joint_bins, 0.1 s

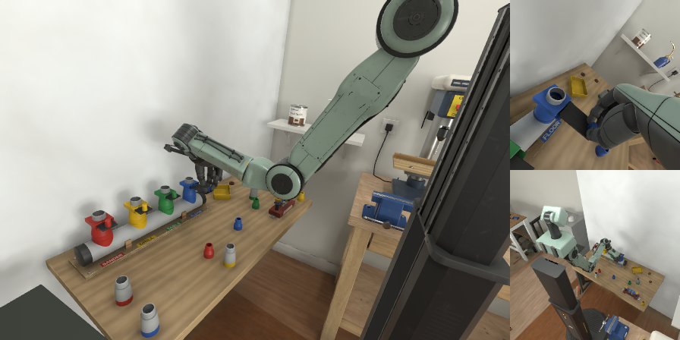R joints 0 21 82 -39 -105 83, 606 -127 164, -4 -2 -100, -6 -100 2, 6, tips 19 44 149, 31 70 150, 7 68 150, -14 52 68. Torso joints 799. Base. Camera 120 588 610, 35 -85 -38, -90 -41 10

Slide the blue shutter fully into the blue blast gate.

128 129 127 128 128 128 0 128 128 128 128 128 128 128 128 128 128 128 128 128 128 128 128
